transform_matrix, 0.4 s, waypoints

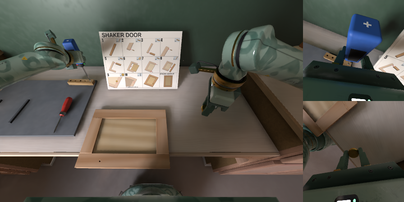R 399 -190 942, 1 0 -100, 94 -34 0, 31. L 694 368 943, 81 17 -56, 20 -98 -1, 42. Base. Head 0 53. Camera 181 0 1270, 60 0 -80, 0 -100 0
right matrix: 0.341 0.940 0.005 0.399 0.940 -0.341 0.004 -0.190 0.005 0.004 -1.000 0.942; gripper: 0.031
left matrix: 0.548 0.201 0.812 0.694 0.107 -0.980 0.170 0.368 0.830 -0.007 -0.558 0.943; gripper: 0.042
base: 0.000 0.000 0.000
head: 0.000 0.922

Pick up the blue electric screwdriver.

right matrix: 0.341 0.940 0.006 0.399 0.940 -0.341 0.004 -0.190 0.005 0.004 -1.000 0.942; gripper: 0.001
left matrix: 0.547 0.201 0.813 0.694 0.106 -0.980 0.170 0.368 0.831 -0.006 -0.557 0.937; gripper: 0.031
